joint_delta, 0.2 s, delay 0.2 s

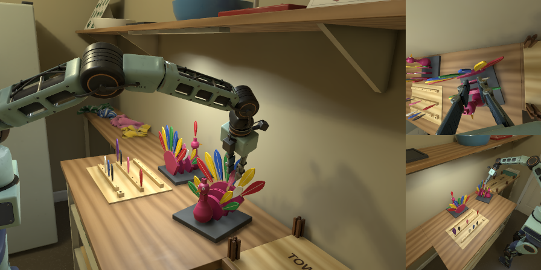R joints 41 62 43 58 -10 62 -28, 702 -126 1047, 25 41 -88, 27 -90 -35, 23. Torso joints 449. Base. Camera 138 -910 1436, 47 84 -27, 87 -48 3

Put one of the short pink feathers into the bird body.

R501502498514500485499477
